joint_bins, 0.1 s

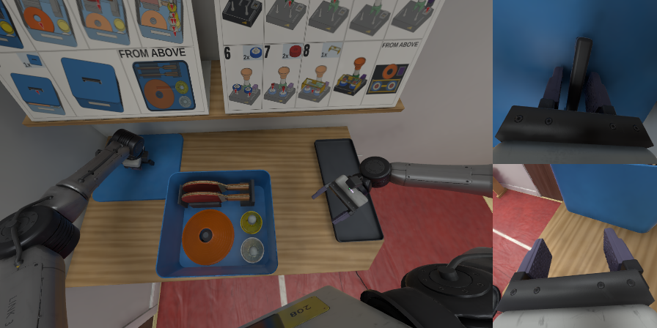R joints 16 90 -62 127 144 -49 65, 220 -280 959, -21 89 -41, 97 23 0, 78. L joints 70 26 -98 55 64 -72 -70, 657 297 832, 11 32 -94, 95 -32 0, 35. Torso joints 393. Base. Head -21 67. Camera 215 -20 1518, 37 -14 -92, -35 -94 0

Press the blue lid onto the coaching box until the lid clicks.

128 128 128 128 128 128 128 211 128 128 128 128 128 128 128 20 128 128 128 128 128 128
